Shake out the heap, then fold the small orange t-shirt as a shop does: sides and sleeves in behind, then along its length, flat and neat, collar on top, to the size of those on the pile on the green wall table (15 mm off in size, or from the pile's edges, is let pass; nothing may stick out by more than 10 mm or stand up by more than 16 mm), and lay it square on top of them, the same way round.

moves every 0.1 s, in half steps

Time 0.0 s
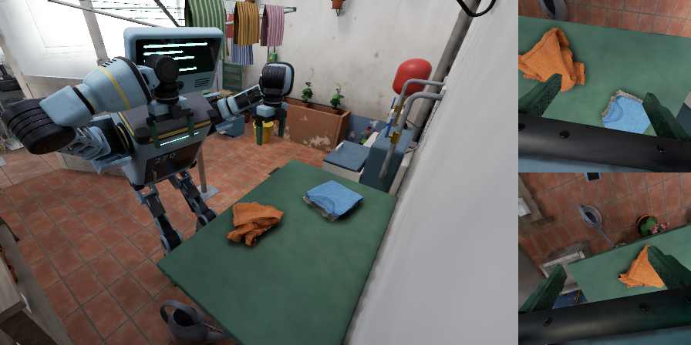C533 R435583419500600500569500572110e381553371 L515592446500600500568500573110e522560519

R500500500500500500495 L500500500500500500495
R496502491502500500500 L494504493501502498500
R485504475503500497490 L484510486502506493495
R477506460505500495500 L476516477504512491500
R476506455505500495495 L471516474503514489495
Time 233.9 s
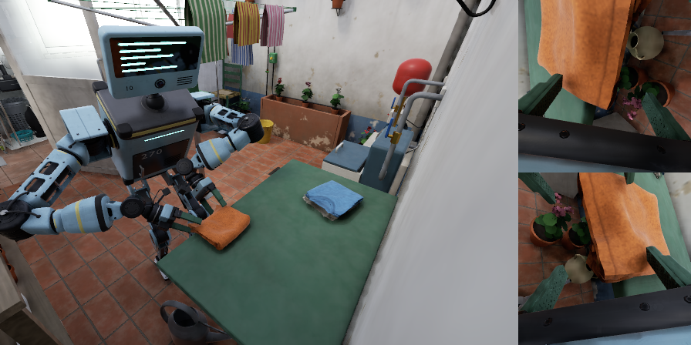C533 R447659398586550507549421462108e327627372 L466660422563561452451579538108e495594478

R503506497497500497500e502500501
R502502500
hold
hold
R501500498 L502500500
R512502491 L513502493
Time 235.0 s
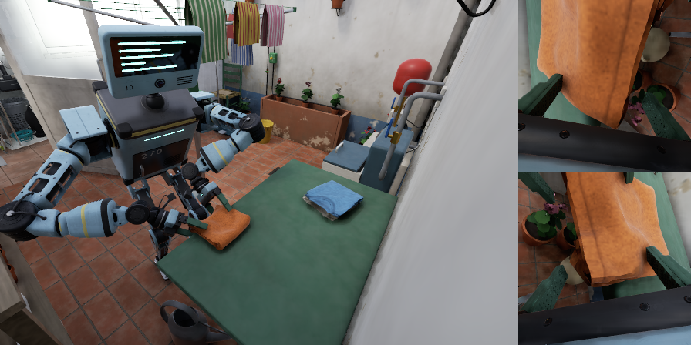C533 R453661394587549506548420463108e331627372 L472663418564560451452580536108e497595479

R503516497 L503514497
R502514500 L500514498
R500510500 L500512500
R500508498 L500508500
hold
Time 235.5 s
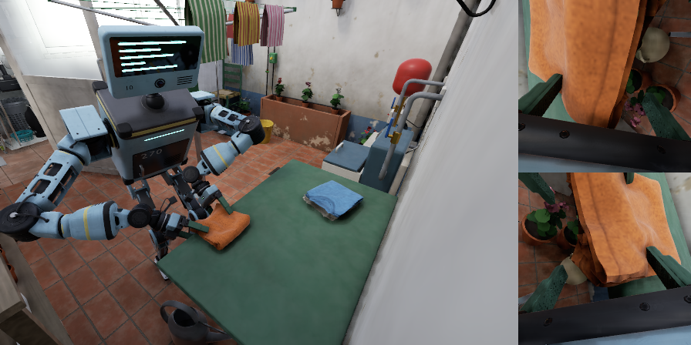C533 R453664393587549506548420463108e332629372 L473666417564559451453580536108e496597479

hold
hold
R504502499 L503502497
R505502497 L505502497
R507502494 L507502494
R507500494 L509502494
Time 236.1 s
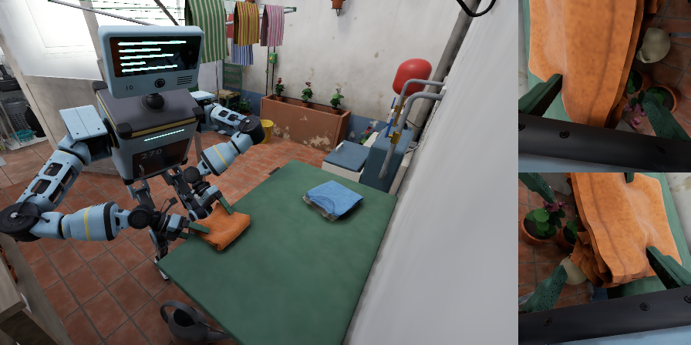C533 R454665393587549506548420463108e333629372 L473666417564559451453581536108e496597479

R507500494 L509502494
R507502496 L507502496
R507502496 L507502494
R507502494 L509502494
R505502497
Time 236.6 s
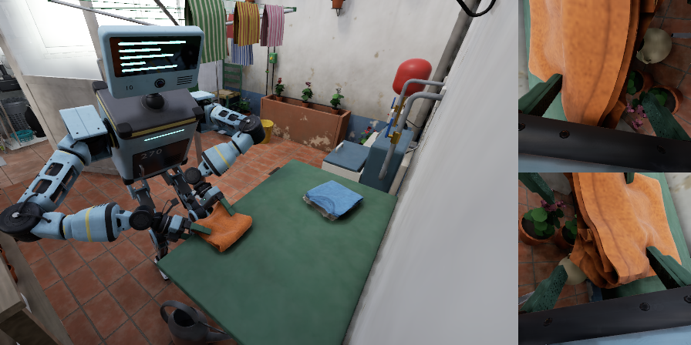C533 R456665391587549506547420463108e334628372 L475666415564559451453581536108e497597480

hold
hold
hold
R502492501495502497500 L504490499497504497497
R507480504491502490490 L505478497492506494500
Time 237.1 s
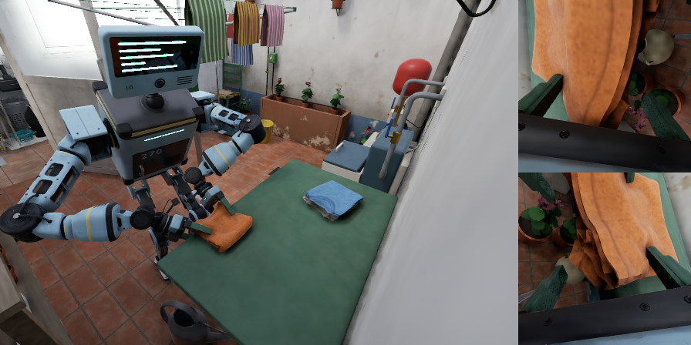C533 R456664391588548504546418465108e334629372 L476664415564557448455582535105e497597480

R511476510490500486500 L507474494485508491490
R513480509490500486482 L506478492485510489481
R510484508491500490500 L504484493490508492500
R506488507494500493491e499522511 L501488496495504495492
R493490506e490518511 L493490504
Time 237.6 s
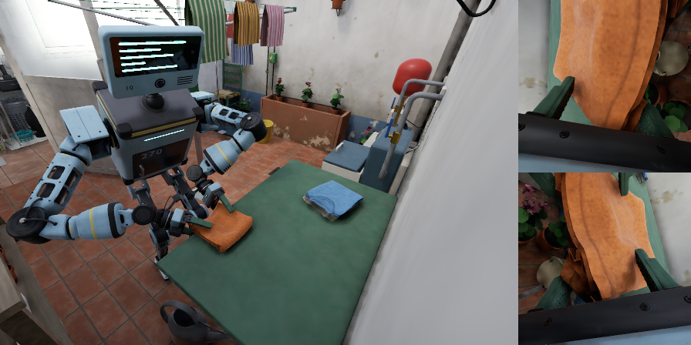C533 R459659394592539501538412471080e334635375 L477660414564548440463588530078e498594481

R481490507500500500490e481508507 L484490510500500500491
R477488506e476500502 L483490515500498500500
R479490505e480496501 L485492514500496498500
R486494503e487496499 L492496508
Re494498500 L497498503502498500500
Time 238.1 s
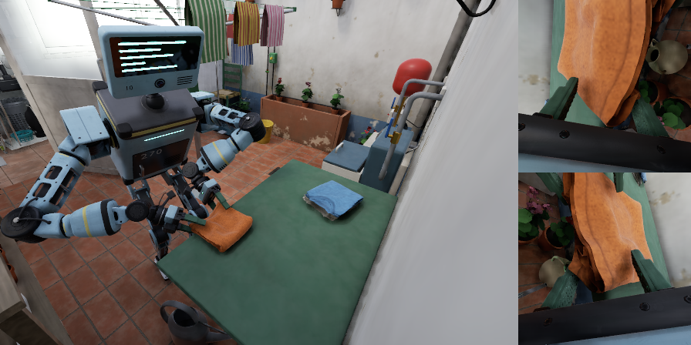C533 R454657395592540501538412471070e329635376 L473658416565547441463588529069e497594480

hold
L500500500500500500500
L500502500
R498500500500500500490 L500500500500500500491
R492496502 L493496506500498500500e492486492
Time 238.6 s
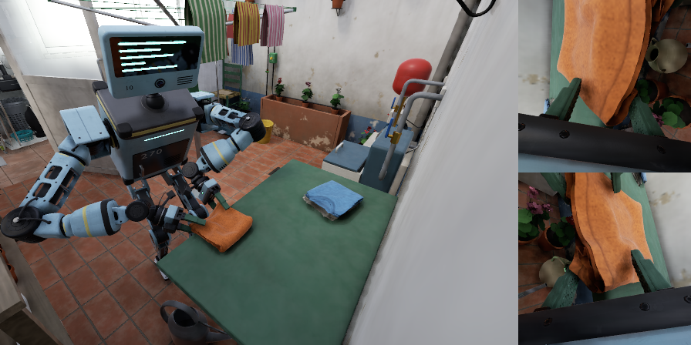C533 R454657395592540501538412471062e329635376 L473658417566548441462588529060e497594480

R484492502500500500482 L488492509502496500489e483476484
R482490503 L486490512e481476484
R486490502500500500490 L488490511501496498492e486480487
R493488504500500500492 L494488508501496498500
R496490501 L497490503502496500500
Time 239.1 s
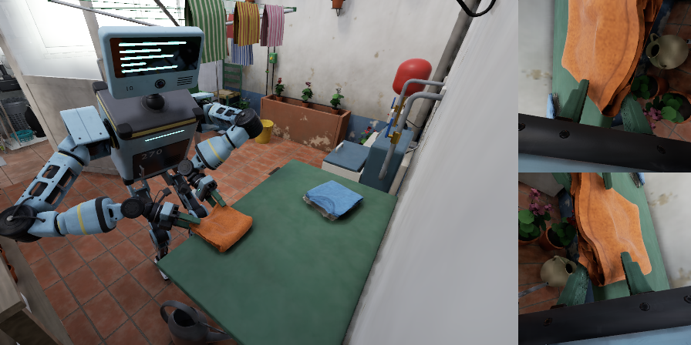C533 R450654396592540501538412471044e326634375 L470655419568548444463588529042e493589476

L498494500
R500498500
hold
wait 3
R504496499501500498496 L502498500501496498497e492496494
R506494500501500496491 L503494497501494496492e489484490
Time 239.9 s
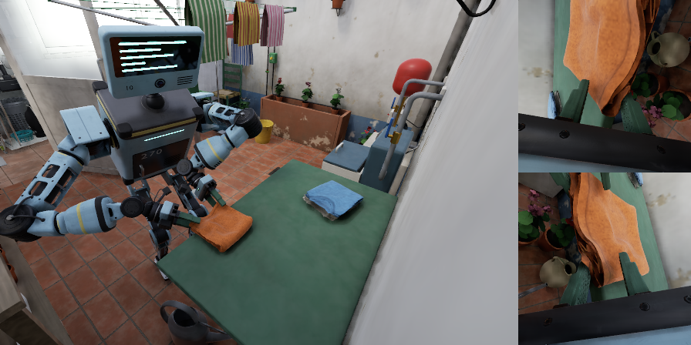C533 R450653396592539501538412471039e326633375 L470654419569548446462588529042e492588476

R506494500 L505494495
R506498500500500500494 L505496497500500500494
R506496499
R504500501500500500492 L502498500500500500490
R500502502 L500502498500500500492
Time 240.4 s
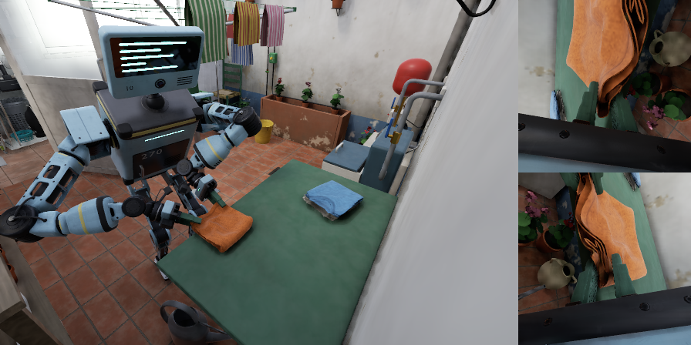C533 R452652396593538501537412471021e327634375 L471653419570547447463588529018e492586475

R499504502500500500490 L498506500500500500493
R496506501500500500490 L497508503
R497508503500500500495 L497506503500500500491
R497506503500500500495 L497506503500500500494
R497504503500500500495 L497506503500500500495
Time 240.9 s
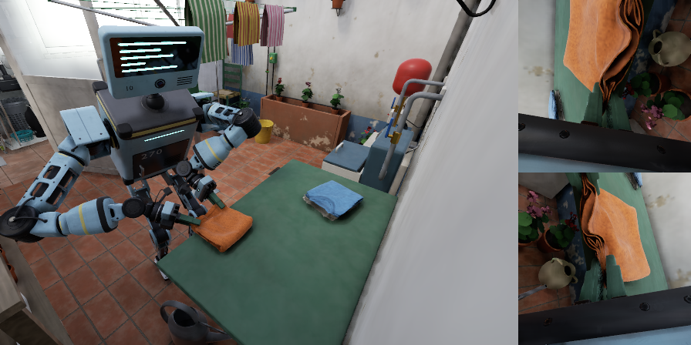C533 R451654396593538501537412471007e327635376 L470655419570547447463588529007e491588475

hold
hold
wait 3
R501486498504498507500 L500482500504500507500
R503470497508498514500 L502462500510500514500
R503460497510500516500 L504454499512500515500
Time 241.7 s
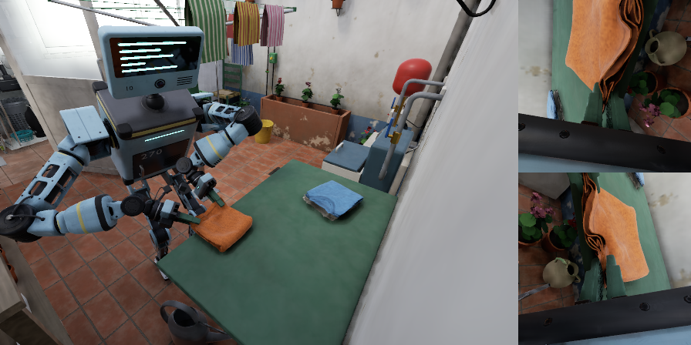C533 R451651396591542503541414469007e328631374 L470651419568552448459585532007e493585477

R504458499513500517500e523450478 L505458497512500515500
R505458497513500517500e526448479 L505460495513500517500
R509458494513500517500 L507460494513500517500
R509460494513500519500 L509462494515500517500
R510460491513500519500 L509462494515500519500
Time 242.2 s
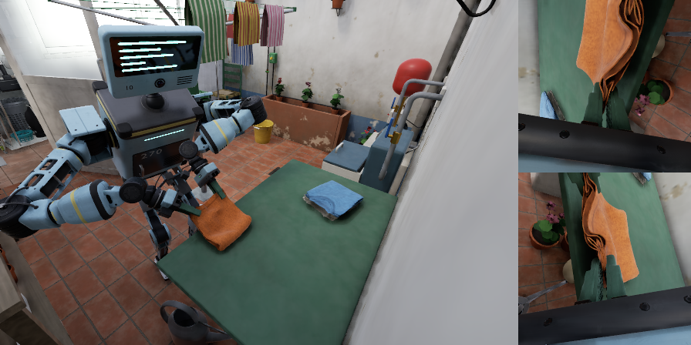C533 R453640395583556509554426459007e335619369 L472640418559568456446574541007e498576485

R512460491515500519500 L509462494513500519500
R512458491516500521500 L510460491513500519500e508474525
R512458491516500521500 L512460491516500521500e505476521
R514458488516500521500 L514458490518500520500e507484519
R517460487516500521500 L515460488518500520500
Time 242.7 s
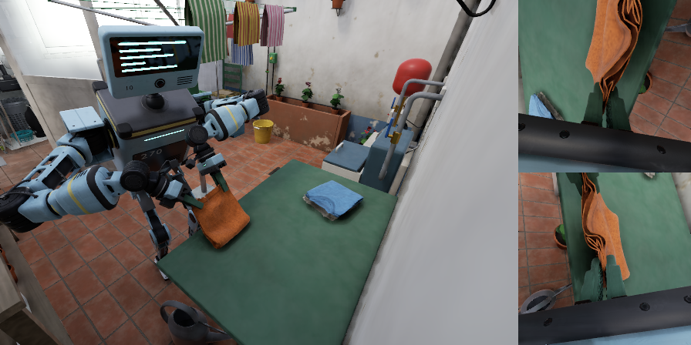C533 R456628393571568518566444449007e345610366 L475629416544583466434556551006e500571491

R520460489516500521500 L515460488516500523500
R520460489516500523500 L515460488516500523500
R519458487516500523500 L518460489516500521500
R518460489516500521500 L516462490515502519500
R516464492516502521500 L516462490513502519500
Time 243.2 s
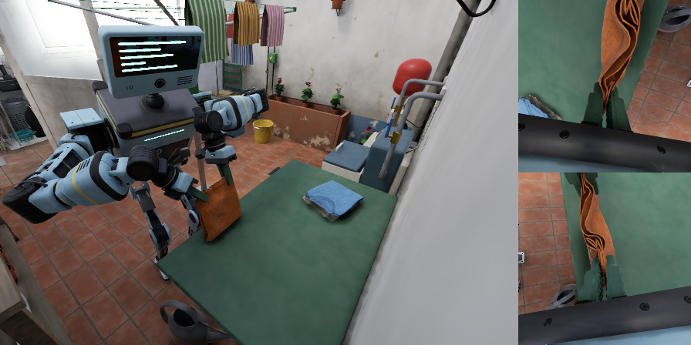C533 R461617389557577529575467443007e359602367 L479619413526594480425533558006e500570492

R517464496516506521500 L520462491513504517500
R518462499516510521500 L525464494512510515500
R519464503516514521500 L528464495512514514500
R518468508518516520500 L530468494511516512500
R516474513517518518500 L530472496510518508500
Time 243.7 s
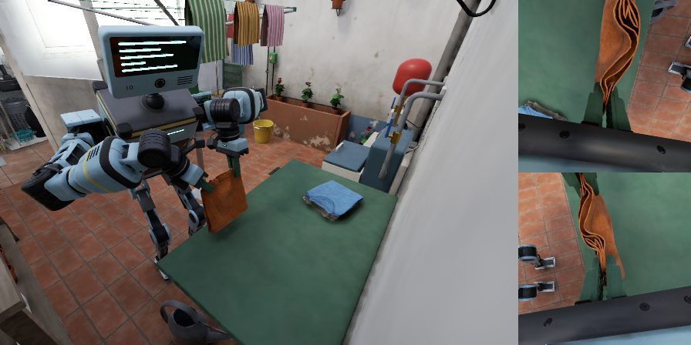C533 R466608390545581537573491432007e371593371 L486609411511599489428515568006e499569490

R514480513514518515500 L525480500508518506500
R508490508508512508500 L515488502
L506496500502504501500
L502500500
hold
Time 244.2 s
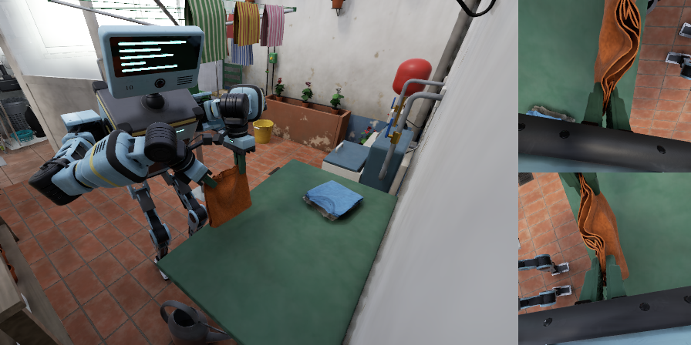C533 R468605391542582539567501426007e375591372 L489606411507600493434510574006e498569489

hold
L500500500
hold
hold
hold
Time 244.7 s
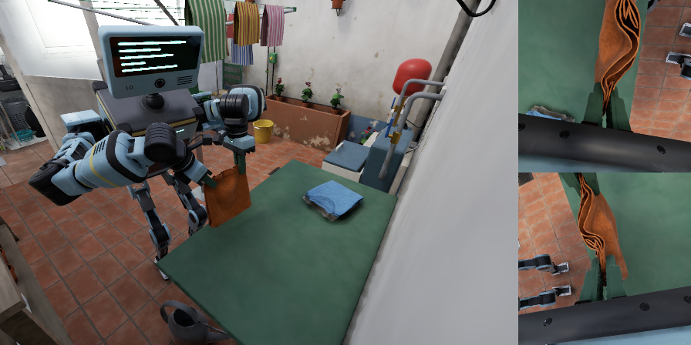C533 R468605391542582539567501426007e375591372 L489607411507599493434510574006e498569489

hold
hold
hold
hold
hold
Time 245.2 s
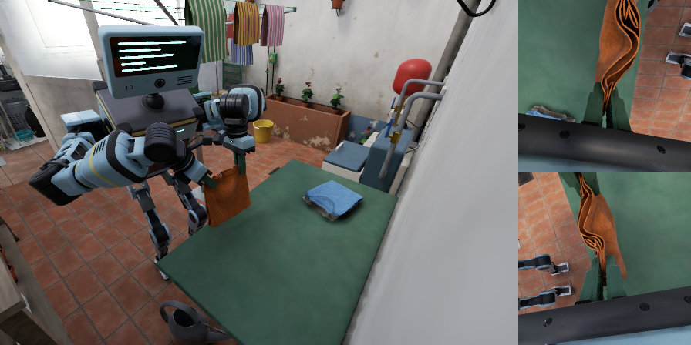C533 R468605391542582539567501426007e375591372 L489606411507599492434510574006e498569489

hold
hold
hold
hold
hold
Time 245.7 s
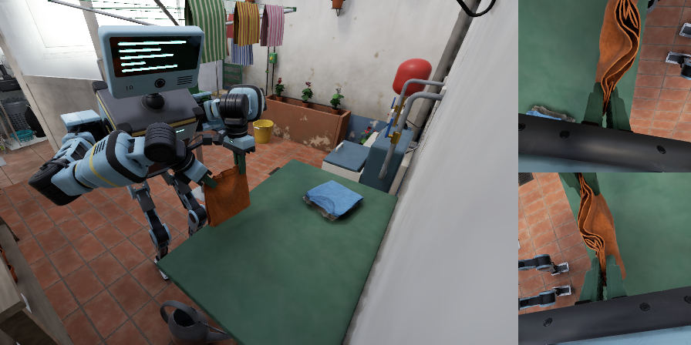C533 R468605391542582539567501426007e375591372 L489606411507599492434510574006e498569489

hold
hold
hold
hold
hold
